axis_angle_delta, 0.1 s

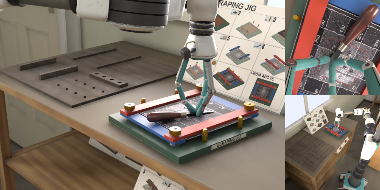R 462 -536 51, -2 2 -100, 51 86 0, 5, tips 0 -12 199, 2 5 198, -8 4 198. Base. Camera -530 -983 508, 80 49 -36, 52 -85 0

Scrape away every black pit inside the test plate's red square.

position: 2.0 4.9 -0.1; rotation: 0.00 0.01 1.00 22.9; gripper: 0.0; thumb: 0.0 0.6 -0.1; index: -0.4 -0.6 -0.2; middle: 0.6 -0.2 -0.1
base: 0.0 0.0 0.0
